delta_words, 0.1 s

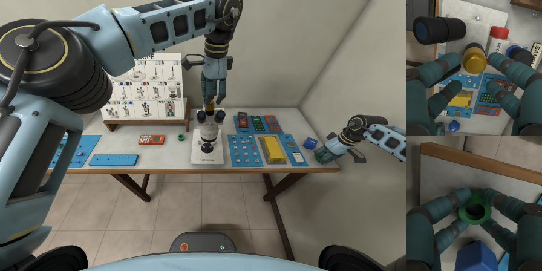R 554 552 325, 0 100 1, -97 0 -26, 9, tips 19 -11 130, 19 15 130, -19 14 130, -19 -14 130. L 26 266 392, -4 100 4, -20 -5 98, 29, tips 19 22 131, 19 -23 131, -19 -23 131, -19 22 131. Base. Head 0 50. Camera 1370, 0 77 64, 100 0 0

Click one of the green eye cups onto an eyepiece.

R up 2 close 9t499511495i500481491m500480491r500519491 L left 3 up 19 away 1 ccw 1 close 1t500500500m500499500r500500500 E499500
